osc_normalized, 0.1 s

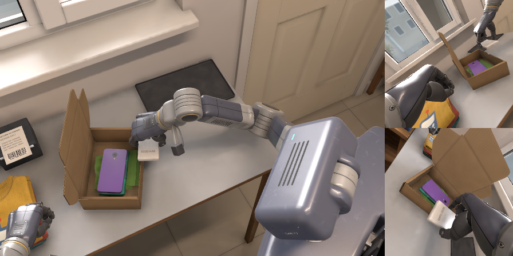R 516 -104 119, 12 -13 -99, 79 62 1, 37, tips 14 10 124, 14 79 125, 6 45 63, -10 43 56, -22 42 51. L 566 223 148, 16 -40 -90, -59 70 -41, 0, tips 15 -43 124, 21 -53 126, 4 -52 125, -13 -51 122, -28 -53 110. Base. Camera 42 340 1142, 33 -46 -83, -81 -58 0

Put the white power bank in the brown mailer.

[0.064, 0.115, -0.015, 0.001, -0.006, -0.012, 0.55, 0.000, 0.000, 0.000, 0.000, 0.000, 0.000, 0.000, 0.000, 0.000, 0.000, 0.000, 0.000, 0.000, 0.000, 0.000, 0.000, 0.002, -0.001, 0.000, 0.000, 0.000, 1.00, 0.000, 0.000, 0.000, 0.000, 0.000, 0.000, 0.000, 0.000, 0.000, 0.000, 0.000, 0.000, 0.000, 0.000, 0.000, 0.000, 0.000, 0.000]
